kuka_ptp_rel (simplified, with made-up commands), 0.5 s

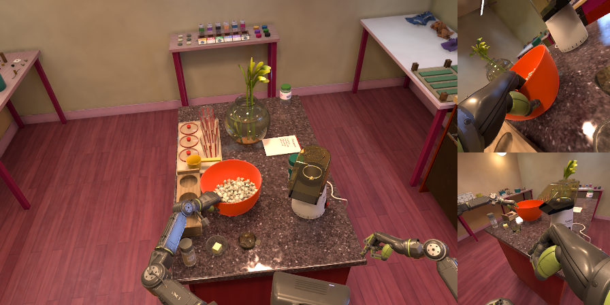R joints 70 70 -57 104 134 -59 -1, 429 -182 1144, -32 66 -68, 79 58 19, 0, tips 21 44 80, 18 47 124, 6 44 75, -10 40 66, -23 39 60. L joints 62 63 -54 70 110 -45 -44, 621 408 1025, 34 -17 -92, -78 49 -38, 0, tips 16 -42 123, 20 -56 125, 5 -50 125, -12 -47 121, -27 -50 109. Torso joints 451. Base. Camera -341 28 2267, 71 23 -66, 24 -97 -7

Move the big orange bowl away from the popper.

L: PTP_REL {A1 -0.58, A2 -0.23, A3 0.17, A4 -0.30, A5 0.22, A6 0.33, A7 -0.58}
